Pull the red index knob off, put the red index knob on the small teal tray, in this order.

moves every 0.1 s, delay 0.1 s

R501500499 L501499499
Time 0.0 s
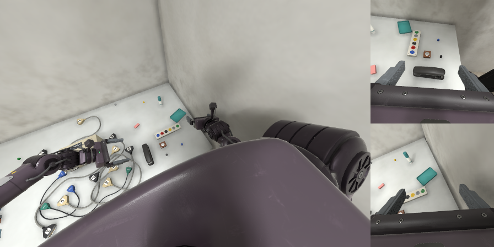C560 R518643344473564572596514523110e582607228 L423657302572558538548498412110e376570213

B501504500
B505513500
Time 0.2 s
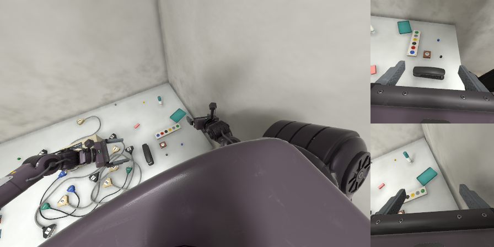C560 R517643344473564572596514523110e581607228 L423657302572558538548498412110e375570212

R500499499 B509524500
L496501499 B513535500
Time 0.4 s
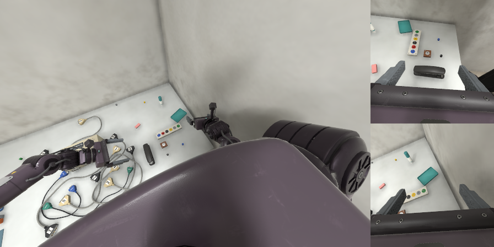C560 R516644344473564572596515523110e579607228 L422657302572558538548498412110e373570212

B517544500
B519550501
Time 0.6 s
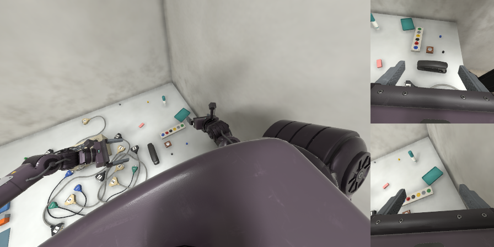C560 R516643344473564572596515523110e582607229 L421657302572558538548498412110e376570213

B519552501
B519551500
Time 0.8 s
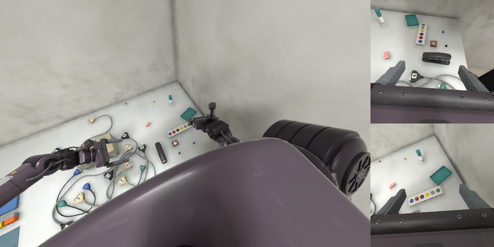C560 R517643344473564572596514523110e585607229 L423657302572558538548498412110e379570213

B517546500
B514539500
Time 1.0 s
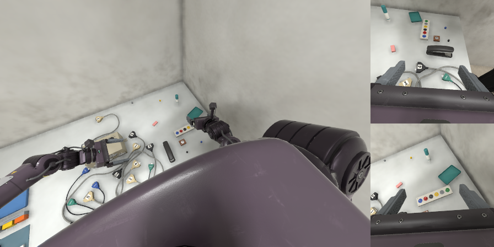C560 R518643344474564572596514523110e583607228 L424657302573557538548498412110e377570213

B511530500
B507518500
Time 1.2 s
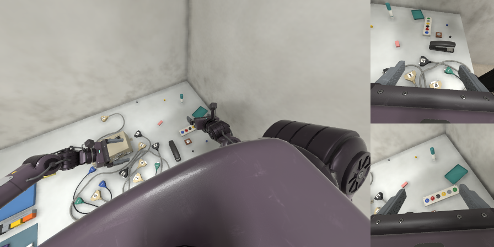C560 R519643344474564572596514523110e585606229 L424657302572557538548498412110e379570213

B502507500
hold
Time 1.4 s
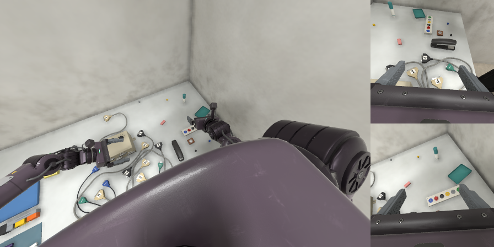C560 R519643344474564572596514523110e585606228 L424657302573557538548498412110e378570213

hold
hold
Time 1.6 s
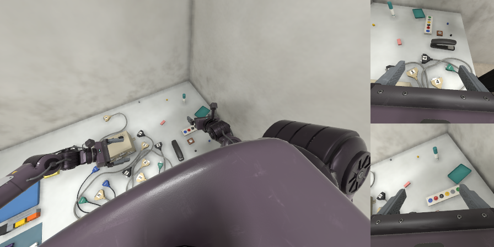C560 R518643344474564572596514523110e583606228 L424657302572558538548498412110e376570213

hold
hold
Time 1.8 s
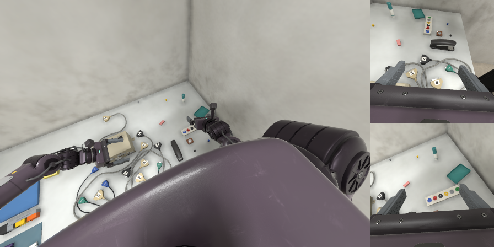C560 R517643344473564572596514523110e581606228 L422657302572558538548498412110e374570213

hold
hold
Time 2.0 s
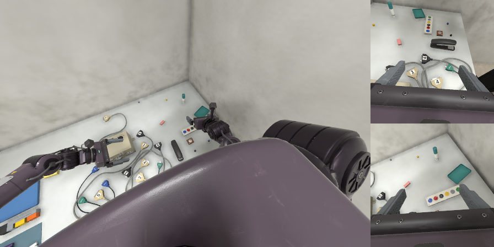C560 R518643344474564572596514523110e582607228 L423657302572557538548498412110e376570213

hold
R502501500500500500460
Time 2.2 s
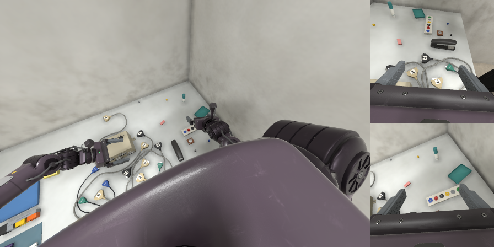C560 R518643344474564572596514523110e582607228 L423657302572557538548498412110e376570213

R499510502498499499460e506505514
R495521504495498497460e513507527
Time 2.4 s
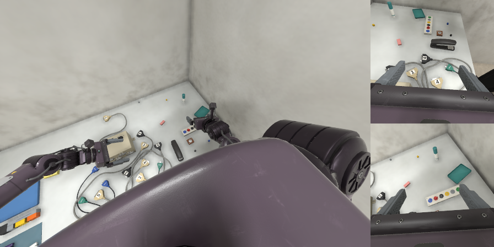C560 R517645344474565571596514523110e583607231 L423657302572558538548498412110e376570213

R492532507493496495500e515508538
R492540509492495494500e505512537
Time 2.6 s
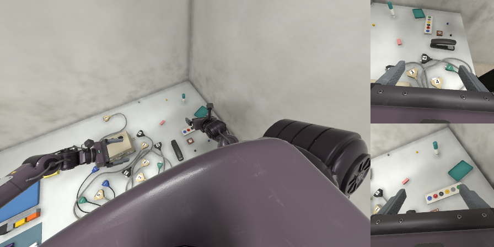C560 R515652346474569567596511525099e586609239 L423657302572558538548498412110e376570213

R492544509491495494460e491515529
R492544508491495494460e483517524
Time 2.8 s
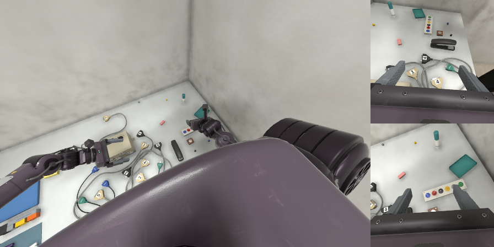C560 R513662348476575561596509528071e585612245 L423657302572558538548498412110e376570212

R491543507491495494460e486514529
R492543507490495494500e489512534
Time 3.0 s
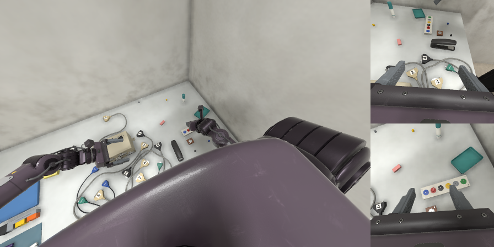C560 R511672350477580555595506531070e582615251 L423657302572558538548498412110e376569212

R493543509491495493500e483511531
R494543509491495493500
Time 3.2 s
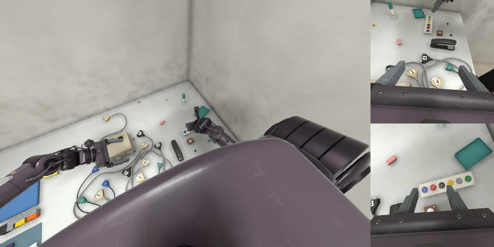C560 R509682352480585548594503534043e579618258 L423657302572558538548498412110e376570212

R495538507492496495500
R496532506493497496500
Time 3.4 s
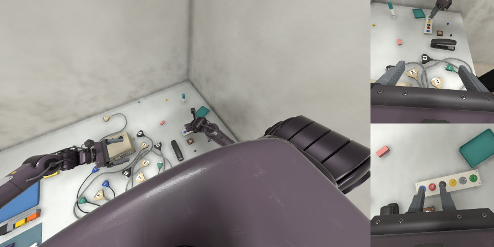C560 R508691354482589542593501537031e574620263 L423657302572558538548498412110e376570212

R498523503495497497500
R499514502497498498500
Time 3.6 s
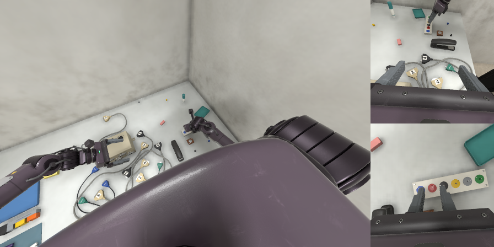C560 R508696355483591539592501538031e572621265 L423657302572558538548498412110e376570212

R500506500498499499500
R501501500
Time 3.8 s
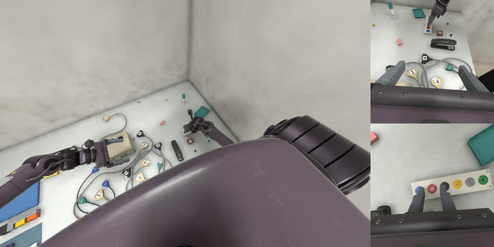C560 R507699355484592536592500540031e570621268 L423657302572558538548498412110e376570212

hold
hold
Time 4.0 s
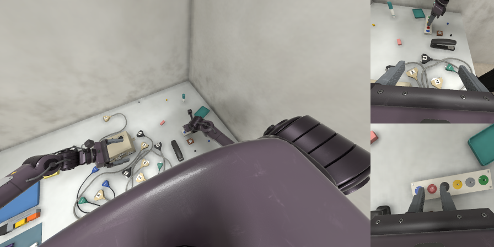C560 R507699355484592536592500540031e570621268 L423657302572558538548498412110e376570212

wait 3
R501499499
hold
hold
R500506501e495502502
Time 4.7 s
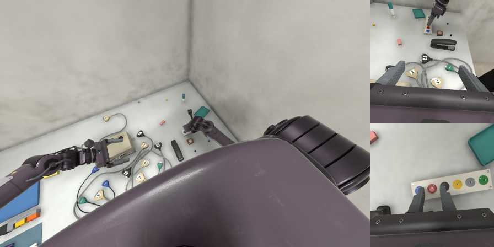C560 R507699355484592536592500540031e570621268 L423657302572558538548498412110e376570212

R499512502e493502504
R499513502e493502506
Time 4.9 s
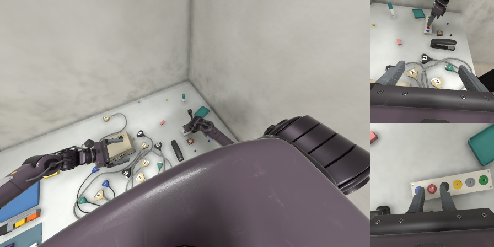C560 R507701356484592536592500540031e568622269 L423657302572558538548498412110e376569212

R500510503
R500508501501500500500
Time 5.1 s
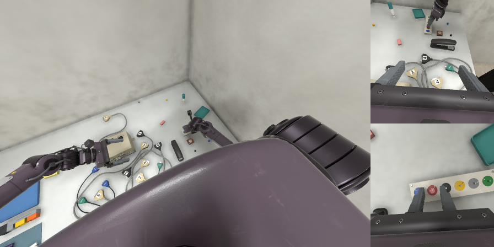C560 R507703356484592536592500540031e568622270 L423657302572558538548498412110e376569212

R500506500
hold
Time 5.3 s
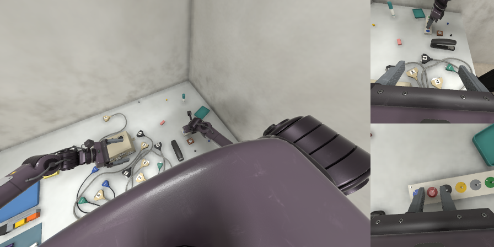C560 R506705356484592537592500540031e567622270 L423657302572558538548498412110e376569212

hold
hold
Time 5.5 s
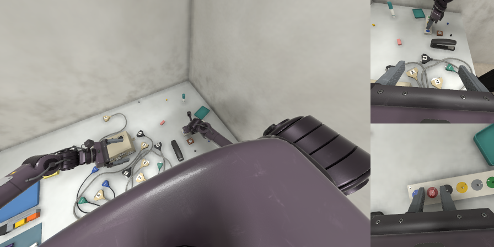C560 R506705357484592537592500540031e567622270 L423657302572558538548498412110e376569212

R501499499500500500470
hold
R501500500
hold
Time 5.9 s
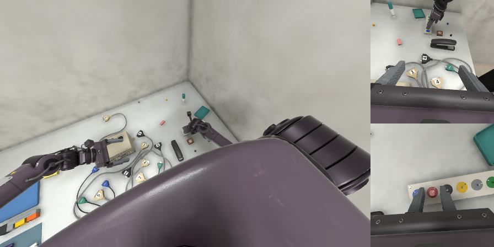C560 R506706357484592537592500540031e567622270 L423657302572558538548498412110e376569212

hold
hold
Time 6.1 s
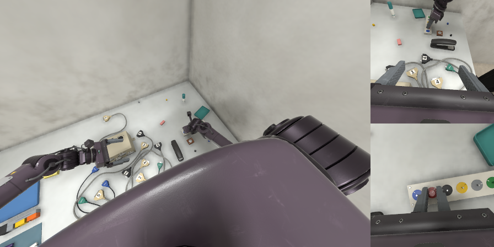C560 R506706357484592537592500540014e567622270 L423657302572558538548498412110e376569212

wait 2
R501498499
R501496499
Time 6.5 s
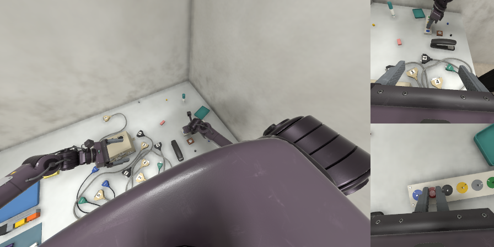C560 R506706357484592537592500540013e567622270 L423657302572558538548498412110e376569212

R501494499
R501492499
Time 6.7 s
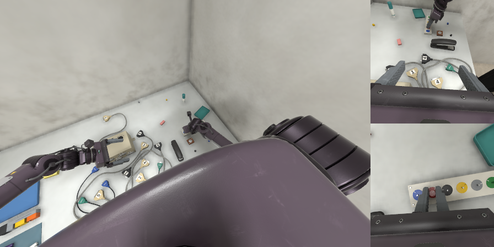C560 R506705356484592537592500540013e568622270 L423657302572558538548498412110e376569212

R501489499
R501487499
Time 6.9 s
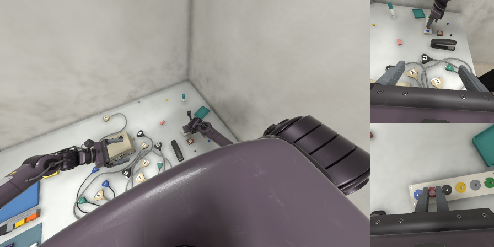C560 R506702357484592537592500540013e568622270 L423657302572558538548498412110e376569212

R501486499
R501486500
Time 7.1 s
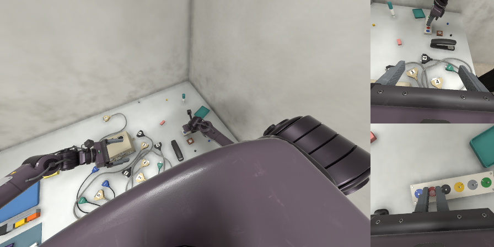C560 R506700357484592537592500540013e569621270 L423657302572558538548498412110e376569212

R501489500
hold
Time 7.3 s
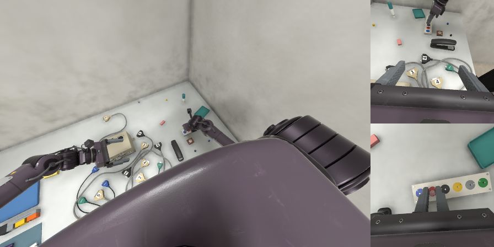C560 R507697357484592537592500540013e570621269 L423657302572558538548498412110e376569212

hold
hold
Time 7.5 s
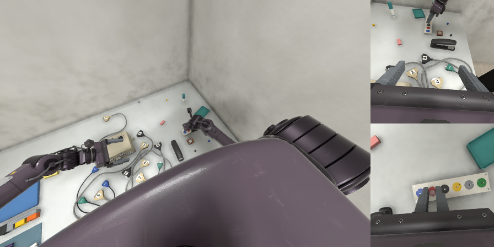C560 R507696357484592537592500540013e570621269 L423657302572558538548498412110e376569212

R507493508500502500500e494501501
R514487519500505500500e493502503
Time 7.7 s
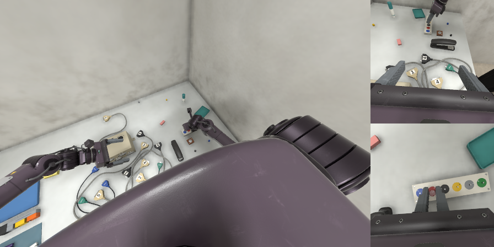C560 R507696357485592537592500539013e570621269 L423657302572558538548498412110e376569212

R522487530501507501500e493501510
R528491538501508500500e493500517
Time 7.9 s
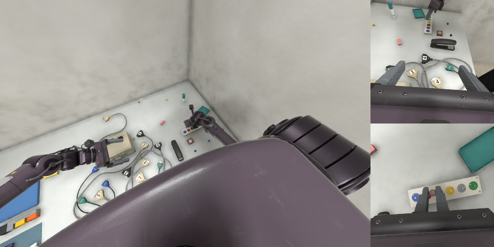C560 R512693365486591538594500534013e568622270 L423657302572558538548498412110e376569212

R531495542501509500500e492499522
R532500543501509500500e492498526
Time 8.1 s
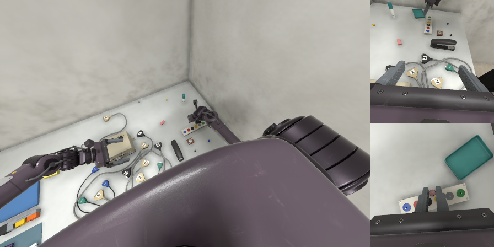C560 R517692372488591539596500529013e567622272 L423657302572558538548498412110e376569212

R532505542501509501500e492495529
R531509541502509501500e492493531
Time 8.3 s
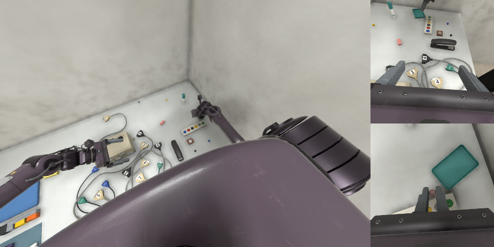C560 R526693384491591540598500520013e564621281 L423657302572558538548498412110e376569212

R526514534502508500500e491493530
R521518526501507500500
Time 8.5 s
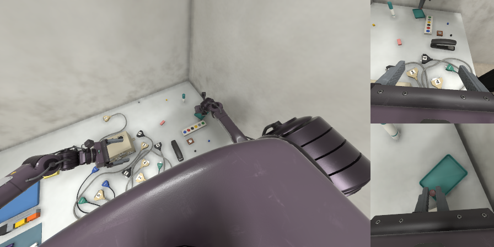C560 R531696392493591542599501514013e562619287 L423657302572558538548498412110e376569212

R515516517501505500500
R508512509501503500500
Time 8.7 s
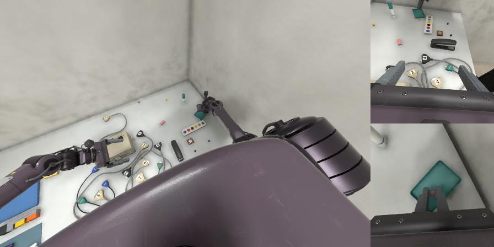C560 R534699395495590542599501511013e562618290 L423657302572558538548498412110e376569212

R504506503
R501501499
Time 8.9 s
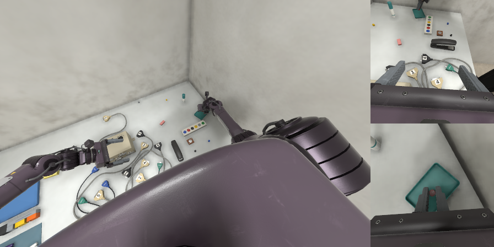C560 R536702397496590543600501509013e561617292 L423657302572558538548498412110e376569211

hold
hold
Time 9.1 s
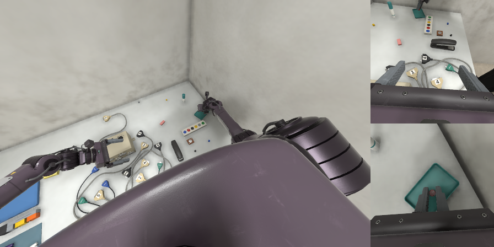C560 R536702397496590543600500509013e560617293 L423657302572558538548498412110e376569212

hold
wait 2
R500499499
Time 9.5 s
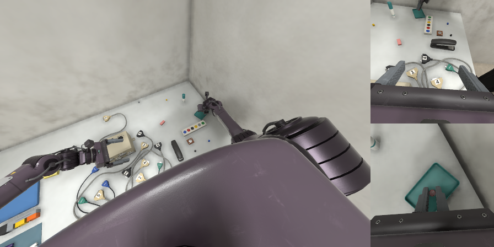C560 R536702397496590543600500509013e560617293 L423657302572558538548498412110e376569212

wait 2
R499505500
R499511501500501499500
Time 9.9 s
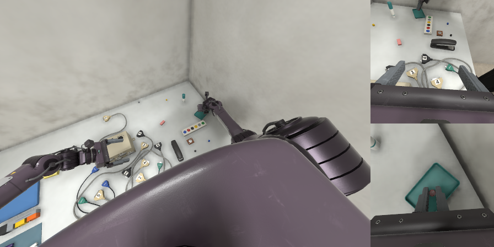C560 R535702397496590543600500509013e560617293 L423657302572558538548498412110e376569212

R499511501
R500509500
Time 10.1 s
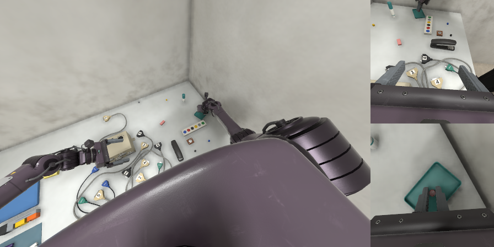C560 R535705398497590543600500508013e558616296 L423657302572558538548498412110e376569212

R500507500
R500504499e499496508
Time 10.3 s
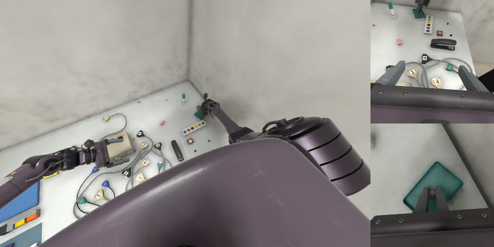C560 R535708398497590543600500508013e558616296 L423657302572558538548498412110e376569211

R501502499
hold
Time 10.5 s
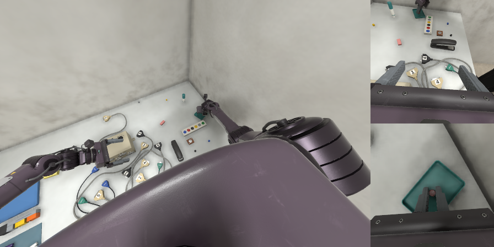C560 R535708398497590543600499508013e558615297 L423657302572558538548498412110e376569212

hold
hold
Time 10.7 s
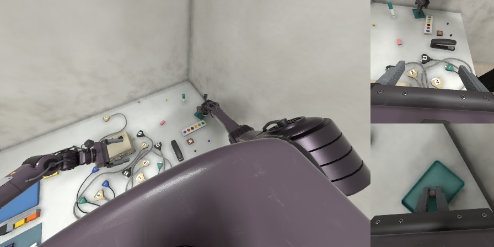C560 R535709398497590543600499508013e558615298 L423657302572558538548498412110e376569212

hold
R500499499500500500527
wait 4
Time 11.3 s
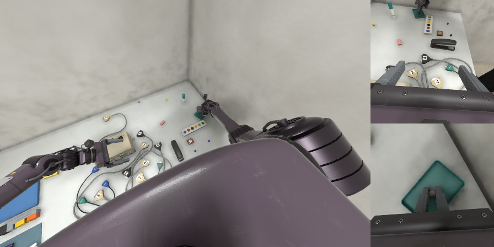C560 R535709398497590543600499508013e558615298 L423657302572558538548498412110e376569212

hold
hold
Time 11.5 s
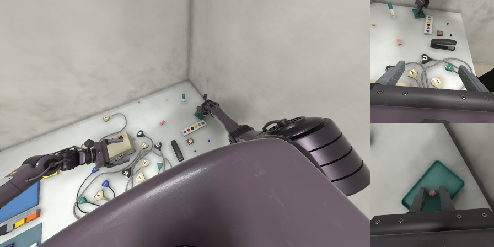C560 R535709398497590543600500508040e558615298 L423657302572558538548498412110e376569212

hold
R501497499
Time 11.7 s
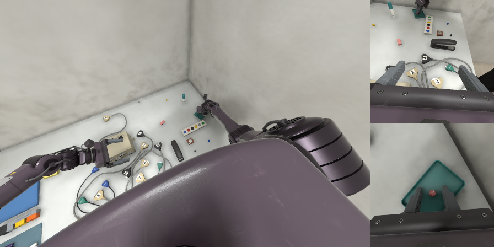C560 R535709398497590543600500508040e558615298 L423657302572558538548498412110e376569212

R501490498
R501482496
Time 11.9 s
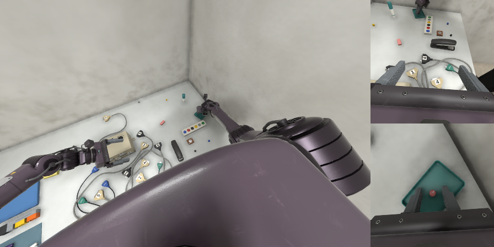C560 R535708398497590543600500508040e558615297 L423657302572558538548498412110e376569212

R502472490
R502465484
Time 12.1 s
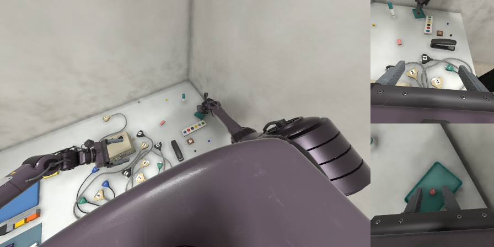C560 R535701396497590543600499508040e563617292 L423657301572558538548498412110e376569211

R502461476
R503462470e515507468
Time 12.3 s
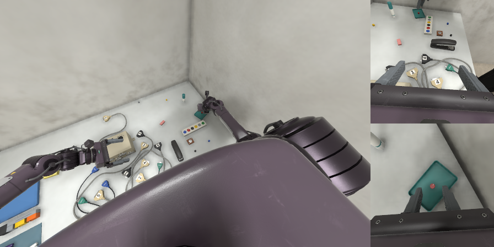C560 R535695393497590543600500508040e565618289 L423657302572558538548498412110e376569211

R503469471e509506470
R502478477
